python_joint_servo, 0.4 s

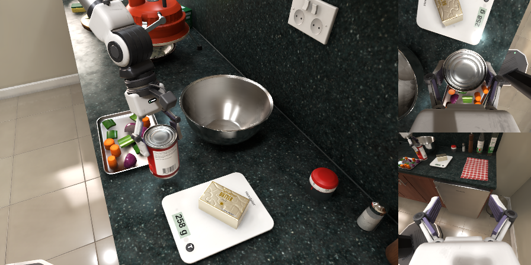R joints 157 49 116 48 -34 50, 547 -278 274, 48 80 -37, 86 -50 4, 96. L joints 154 52 109 -54 -33 162, 523 447 139, 30 -18 -93, -51 -86 0, 74. Torso joints 723. Camera 761 77 581, -27 67 -69, 93 36 0
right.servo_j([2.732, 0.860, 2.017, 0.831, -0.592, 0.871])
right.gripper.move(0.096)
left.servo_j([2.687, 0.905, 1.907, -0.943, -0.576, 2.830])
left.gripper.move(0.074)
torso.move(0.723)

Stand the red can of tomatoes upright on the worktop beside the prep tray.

right.servo_j([2.734, 0.864, 2.018, 0.827, -0.591, 0.873])
left.servo_j([2.563, 0.905, 1.916, -1.008, -0.454, 2.858])
left.gripper.move(0.064)
